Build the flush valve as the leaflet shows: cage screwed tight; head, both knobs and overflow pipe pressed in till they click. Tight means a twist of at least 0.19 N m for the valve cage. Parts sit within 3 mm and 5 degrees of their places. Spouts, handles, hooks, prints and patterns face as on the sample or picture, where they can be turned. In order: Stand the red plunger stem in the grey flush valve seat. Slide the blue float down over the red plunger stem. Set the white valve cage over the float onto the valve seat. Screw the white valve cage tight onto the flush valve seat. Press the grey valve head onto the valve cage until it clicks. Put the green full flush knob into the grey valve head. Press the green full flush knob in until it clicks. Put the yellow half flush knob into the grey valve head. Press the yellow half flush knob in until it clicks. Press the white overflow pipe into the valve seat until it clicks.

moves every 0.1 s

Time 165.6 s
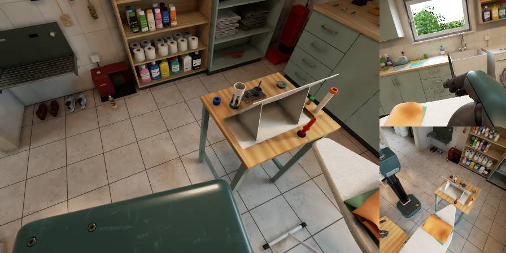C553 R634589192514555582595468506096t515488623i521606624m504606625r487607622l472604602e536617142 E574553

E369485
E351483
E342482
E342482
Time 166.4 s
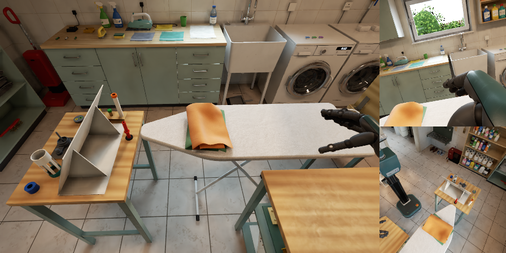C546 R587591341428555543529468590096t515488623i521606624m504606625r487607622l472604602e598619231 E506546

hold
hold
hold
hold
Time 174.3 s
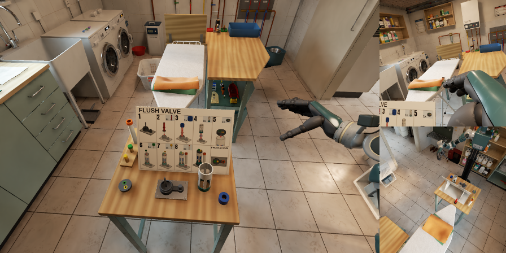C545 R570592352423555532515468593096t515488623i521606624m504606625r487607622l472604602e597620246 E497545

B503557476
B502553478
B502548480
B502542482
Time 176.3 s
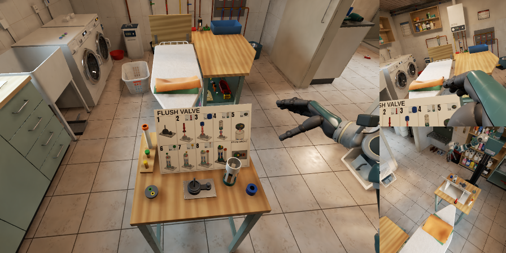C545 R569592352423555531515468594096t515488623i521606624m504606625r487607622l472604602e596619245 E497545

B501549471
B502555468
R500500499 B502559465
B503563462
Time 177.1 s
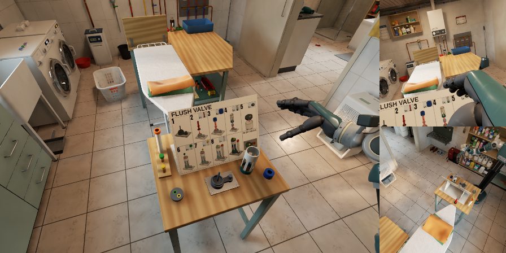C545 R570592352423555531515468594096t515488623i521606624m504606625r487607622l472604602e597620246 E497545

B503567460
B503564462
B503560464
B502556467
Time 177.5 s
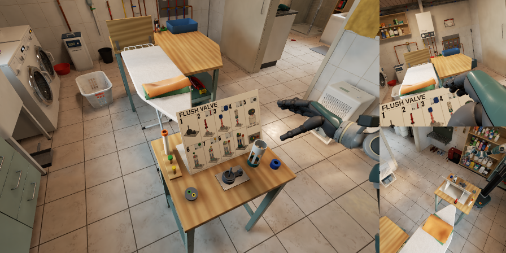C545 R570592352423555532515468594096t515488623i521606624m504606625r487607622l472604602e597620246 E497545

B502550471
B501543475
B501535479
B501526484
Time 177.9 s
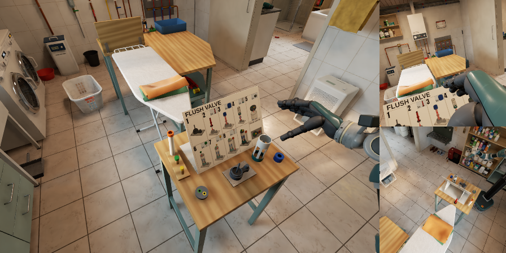C545 R570592352423555532515468594096t515488623i521606624m504606625r487607622l472604602e596620245 E497545

B501517489
B500509495
B500504498
B502505497
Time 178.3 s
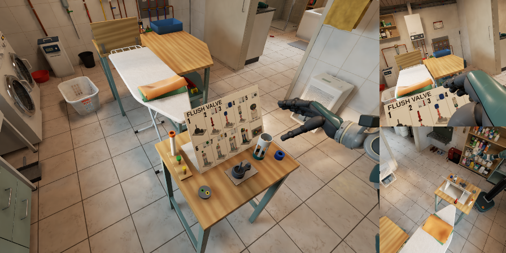C545 R570592352423555531515468594096t515488623i521606624m504606625r487607622l472604602e597619245 E497545

B505510494
B507516491
B509522488
B512527484
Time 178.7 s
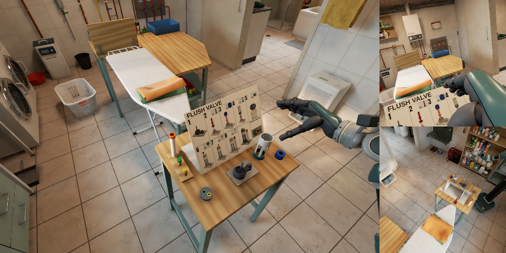C545 R569592352423555531515468594096t515488623i521606624m504606625r487607622l472604602e595619245 E497545

B515531481
B517535479
B518540477
B520544474
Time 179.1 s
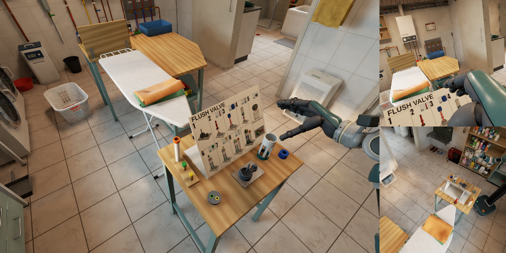C545 R569592352423555531515468594096t515488623i521606624m504606625r487607622l472604602e596619245 E497545

B522547471
B524550469
B526554468
B528557466
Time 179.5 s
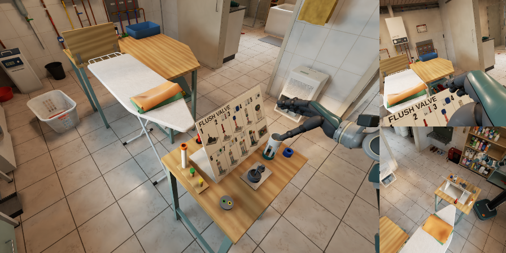C545 R569592352423555532515468593096t515488623i521606624m504606625r487607622l472604602e596620246 E497545

B529559464
B530561463
B530563462
B531565461
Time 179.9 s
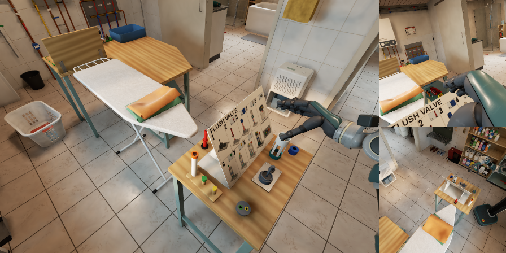C545 R570592352423555531515468594096t515488623i521606624m504606625r487607622l472604602e597620245 E497545

B532566460
B533566459
B533566459
B532566460
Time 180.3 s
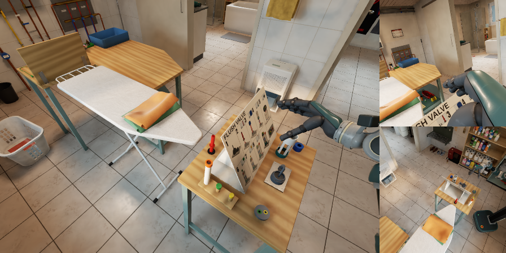C545 R570592352423555532515468593096t515488623i521606624m504606625r487607622l472604602e594620246 E497545

B532566461
B531565461
B531564461
B530562462
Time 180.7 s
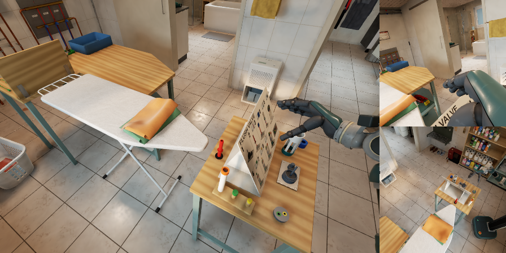C545 R570592352423555531515468594096t515488623i521606624m504606625r487607622l472604602e594620245 E497545

B529559464
B527557466
B526554467
B524551469
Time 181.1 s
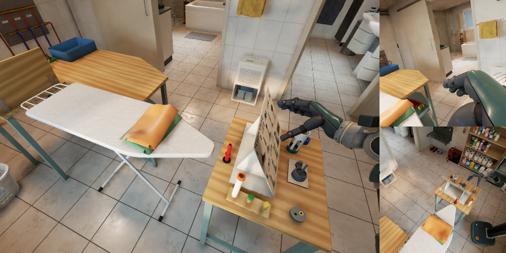C545 R570592352423555531515468594096t515488623i521606624m504606625r487607622l472604602e597620245 E497545

B523548471
B521544474
B519540476
B516536479
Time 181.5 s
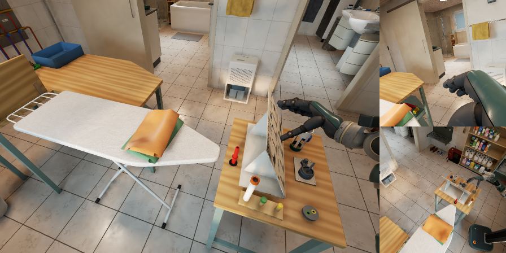C545 R570592352423555531515468594096t515488623i521606624m504606625r487607622l472604602e597619245 E497545

B514531481
B512526484
B510522487
B508517490
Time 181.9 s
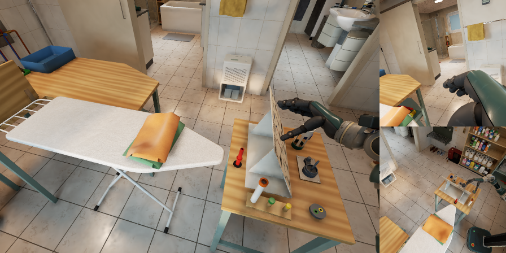C545 R570592352423555531515468594096t515488623i521606624m504606625r487607622l472604602e596620245 E497545

B505511493
B503506496
hold
hold
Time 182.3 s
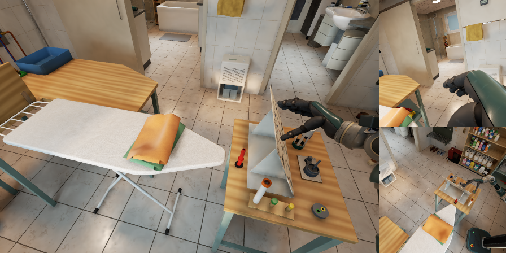C545 R570592352423555531515468594096t515488623i521606624m504606625r487607622l472604602e597620245 E497545

hold
hold
hold
hold
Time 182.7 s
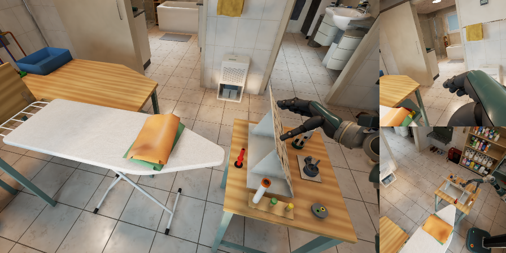C545 R570592352423555531515468594096t515488623i521606624m504606625r487607622l472604602e597620245 E497545

Ri501500500r500494501l500499500
Ri502500500m501500500r500467498l502482507
Rm502500500r502438474l505451500
Ri502500500m502500500r502445453l507438474
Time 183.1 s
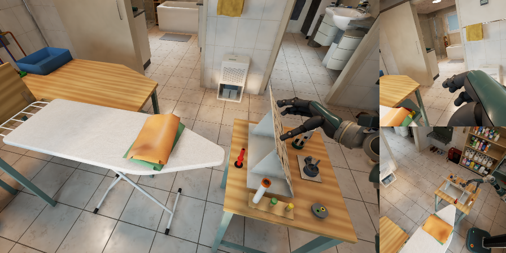C545 R570592352423555531515468594096t515488623i523605624m505606625r487570618l474583609e597619245 E497545

Rr503469452l505456455
Rr501493472l503484459
Rr500499491l500499480
Rr500500498l500501494
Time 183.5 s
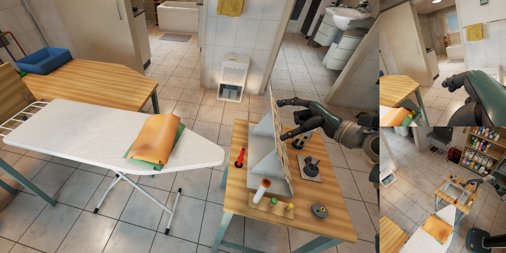C545 R570592352423555531515468594096t515488623i524605624m506606625r490539570l478538562e597619245 E497545

R497501500499501498500t500505501i500492501m500495500r500501496l500501497
R494504502496503495500t500510501i500486501m500489500
R489509508492505490500t500511501i500486500m500488500l501500499
R486516515487508484500t500513500i500489500m500488500
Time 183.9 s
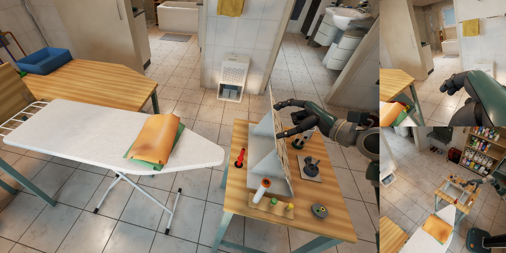C545 R568594353427561531516471594087t515495624i524594626m506599625r490540567l478539559e599617246 E497545

R484523521483512479500t500512500i500488500m500488500
R484527524482515476500t500513500i500493500m500488500e507479540
R483528525482517475500t500506500i500495500m500489500e494485550
R483528524482518475500t500505500i500496500m500495500e481490557
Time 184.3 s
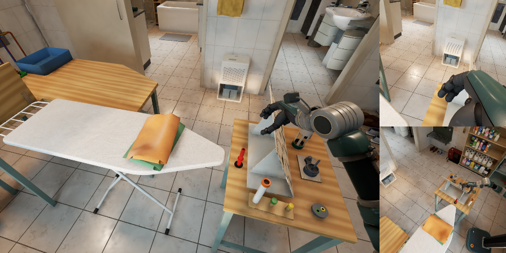C545 R563607364460589522531491595056t515511624i524582625m506582625r490540566l479539559e602608263 E497545

R484528522482518476500t500503500m500496500
R486528520484518478500t500504500
R490526516487516482500t500508500i500496500m500495499r500500499
R494522511491512488500t500501500i500499500m501500500
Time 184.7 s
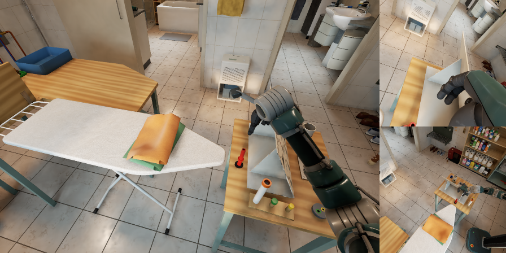C545 R559620372494600505553499585047t515515624i524578625m506578625r490540566l479539559e589606284 E497545

R497515505495507494500i500501500m500501500
R499507501t500498500i500502500
hold
R499499499500500500500
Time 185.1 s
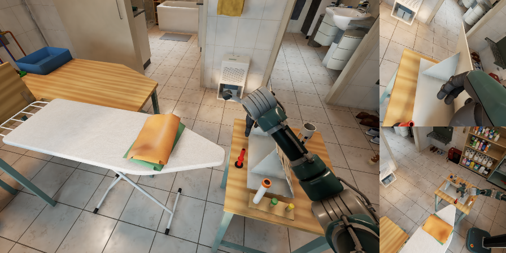C545 R559624374500600500559500581048t515515624i524578625m506578625r490540566l479539559e585607287 E497545

hold
hold
hold
R499499498
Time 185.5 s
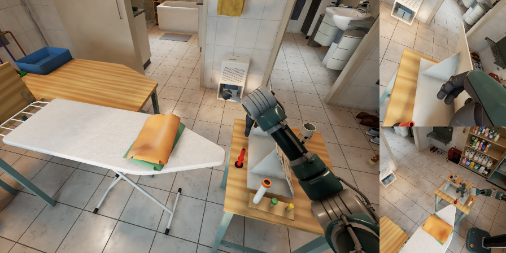C545 R559624374500600500559500581048t515515624i524578625m506578625r490540566l479539559e585607287 E497545

hold
R499499498
hold
hold
R499508498500502500500t500503500i500498500m500498500
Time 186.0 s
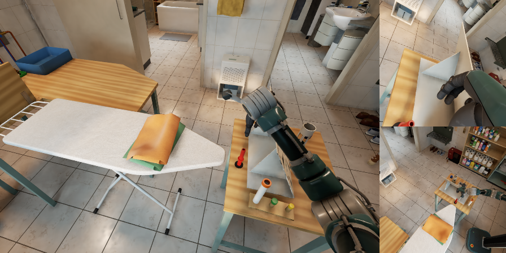C545 R559624373500600500559500581048t515515624i524578625m506578625r490540566l479539559e585607287 E497545

R499518498500503500500t500505500i500495500m500495500
R498525499500504500500t500505500i500495500
R499528500500506499500t500505500i500495500m500495500
R499530499500506499500t500505499m500498499
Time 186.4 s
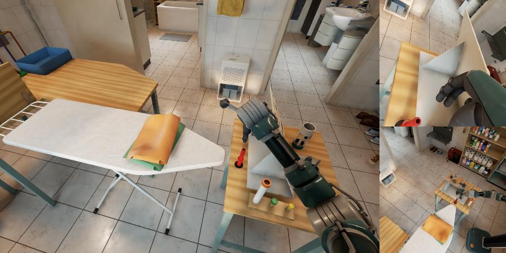C545 R559636374500600500565500576037t515521624i524572625m506573625r490540566l479539559e583610285 E497545

R498530499500505500500t501519495i499490498m500491497r500500498l500500498
R499530499500506500500t500503500i500498500m500498500r501500500l500500501
R499530499500506500500t501513497i499492498m500493499r500500498l500500499
R499530499500504500500t499490502i500504501m500504502r500500501l500500501e495506496
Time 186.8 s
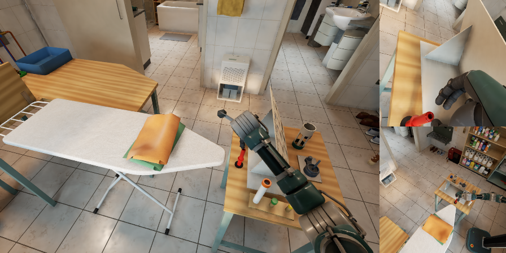C545 R559649374500600499571501571018t516533622i523565624m506567624r490540565l479539559e579615283 E497545

R499530499501503500500e496505496
R499530499i501506501e495507496
R499529499t500496501
R499524499
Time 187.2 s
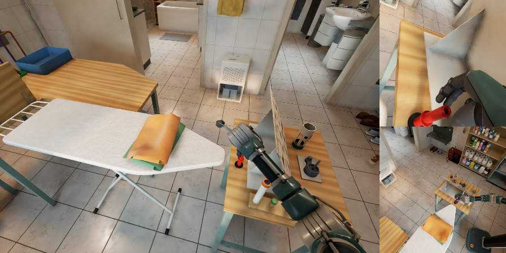C545 R559662374500600500572500569034t515522624i524571625m506571625r490540566l478539559e577618281 E497545

R499519498
R499509498
R499502499
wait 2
Rt500504500i500498500m500497500
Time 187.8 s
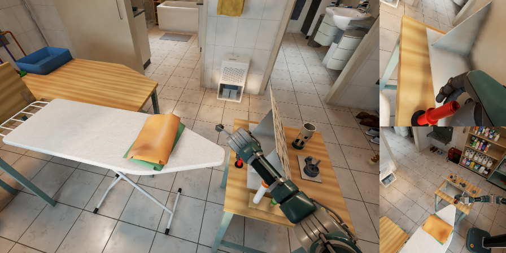C545 R559666374500600500572500569034t515522624i524571625m506571625r490540566l478539559e576619280 E497545

Rt500506500i500495500m500495500
Rm500495500
Rt500505500i500495500m500495500
Rt500504500i500495500m500495500
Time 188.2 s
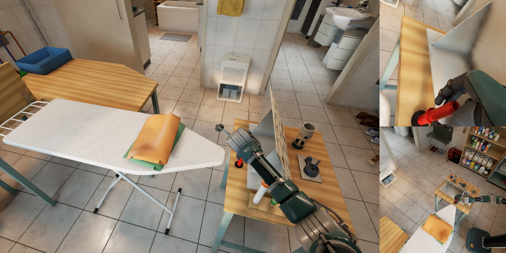C545 R559666374500600500572500569023t515528624i524566625m506566625r490540566l478539559e576619280 E497545

Rt500504500i500495500m500495500
Rt500504500i500495500m500495500
Rt500504500i500495500m500495500
Rt500504500i500495500m500495500
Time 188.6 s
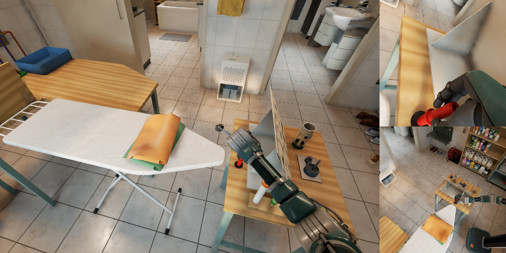C545 R559666374500600500572500569013t515532625i524560626m506560626r490540566l478539559e576619280 E497545

Rt500501500i500498500m500499500
Rt500506498i499498499m500498498
Rt501512496i499496498m500495497r500500497l501500497
Rt501516495i498494498m500493497
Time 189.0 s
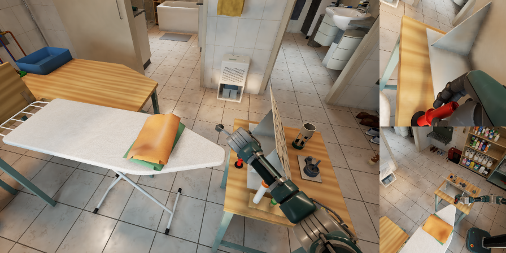C545 R559666374500600500572500569011t515534624i524559625m506559625r490540565l479539559e576619280 E497545

Rt501514495r500500497
Ri498492497r500500497l501501497
Rm500493497
Rr500500497
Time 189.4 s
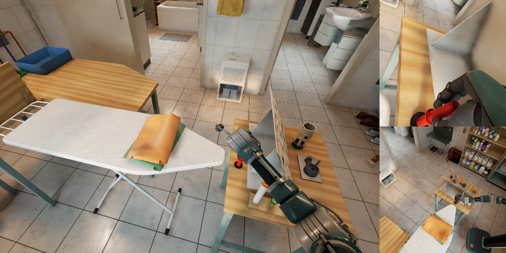C545 R559666374500600500572500569009t516535624i523559625m506558625r490540561l479540555e576619280 E497545

R499498499t500513496r500500497l500500498
R499490499
R499479499i499493498r500501498l500500498
R497465499
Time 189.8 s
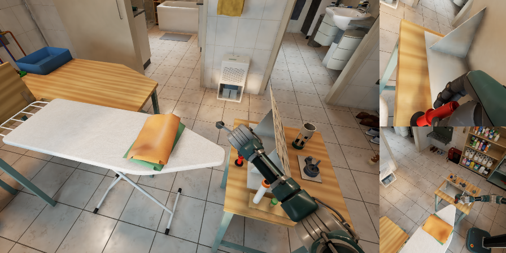C545 R559662373500600500572500569009t516534624i524559625m506558625r490540558l479540553e577618280 E497545

R495456498
R493451497r499501499l500501499e505487513
R491449497
R490448497
